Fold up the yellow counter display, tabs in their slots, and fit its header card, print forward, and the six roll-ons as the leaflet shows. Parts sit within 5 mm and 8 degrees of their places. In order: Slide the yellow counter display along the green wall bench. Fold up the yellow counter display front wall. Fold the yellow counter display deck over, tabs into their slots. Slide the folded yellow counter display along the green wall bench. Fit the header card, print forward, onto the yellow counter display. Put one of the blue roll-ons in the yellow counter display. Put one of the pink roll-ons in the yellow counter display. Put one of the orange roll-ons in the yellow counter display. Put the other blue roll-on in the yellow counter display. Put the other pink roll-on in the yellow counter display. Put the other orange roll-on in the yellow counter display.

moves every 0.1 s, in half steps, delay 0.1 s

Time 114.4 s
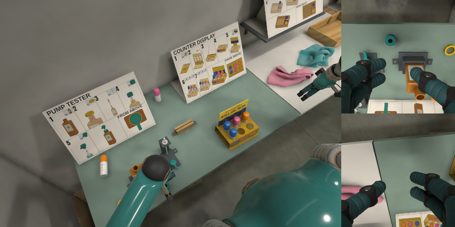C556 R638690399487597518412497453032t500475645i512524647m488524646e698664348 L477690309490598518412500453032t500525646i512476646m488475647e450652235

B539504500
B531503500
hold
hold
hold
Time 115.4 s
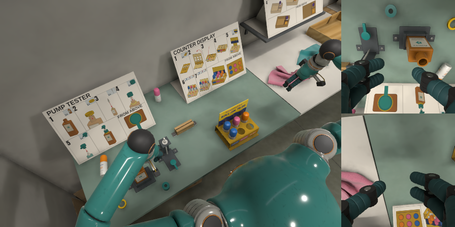C556 R627691413487598518412497453032t500475645i512524647m488524646e688664361 L468683325490598519412500452037t500527646i512474646m488473646e440648253

L554498587505500502500
L552502588505500502500
L554502587505500502500
L556500586505500502500
L556500586505500502500
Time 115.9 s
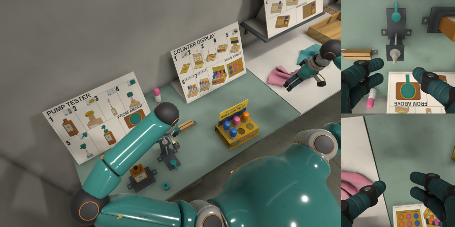C556 R627691413487598518412497453032t500475645i512524647m488524646e688664361 L484681350487596523412500452039t500529646i512473646m488472646e443637281

L554500587506500503500
L551502586506500503500
L538506591505500502500e542490577
L520512596505500502500e537498569
L491520592506500503500e522514554
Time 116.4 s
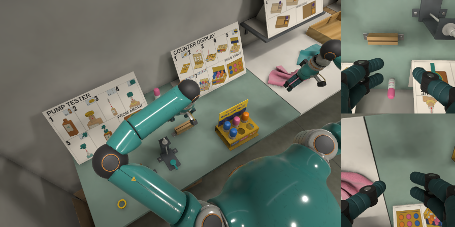C556 R627691413487598518412497453032t500475645i512524647m488524646e688664361 L497681371485595527412499452039t500529646i512473646m488472646e454633307

L466528589506500503500e511524542
L451532586505500502500e507530537
L450530584505500502500e507528533
L450530584506500503500e510528535
L448530585506500503500e514528538
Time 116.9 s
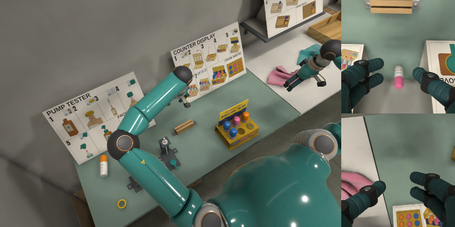C556 R627691413487597518412497453032t500475645i512524647m488524646e688664361 L491688399483594531413500451039t500529646i512473646m488472646e459639320

L448532585506500503500
L448532585506500503500
L448532585505500502500
L449530582505500502500
L454526575506500503500
